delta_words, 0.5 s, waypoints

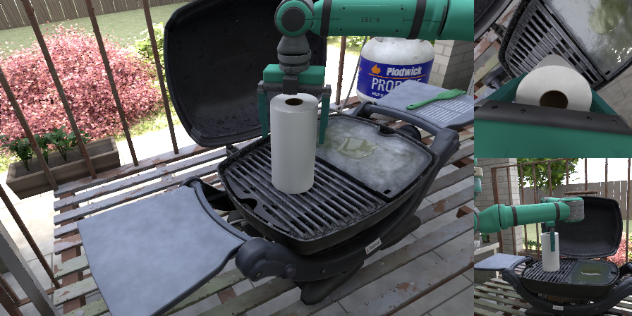R 105 414 710, 0 100 0, 94 0 -33, 128. Camera 791, -4 55 83, 100 8 0

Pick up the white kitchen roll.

R right 2 away 2 tipaway 0 close 40
